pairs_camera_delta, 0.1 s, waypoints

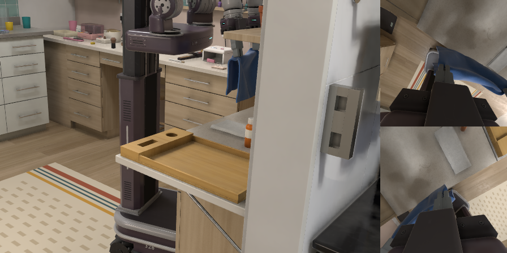R 171 -262 1562, 12 99 5, -86 13 -49, 3. L 264 -318 1736, 5 95 29, -29 29 -91, 3. Base. Camera 1311, 4 -95 -32

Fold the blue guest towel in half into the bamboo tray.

R: position x=-1 y=+0 z=-1 rotation rx=+0.0 ry=-0.1 rz=+0.0 grip=-2 | L: position x=+0 y=+0 z=+0 rotation rx=+0.1 ry=-0.1 rz=-0.1 grip=-2 | base forward=-15 left=-104 turn_left=-0.2
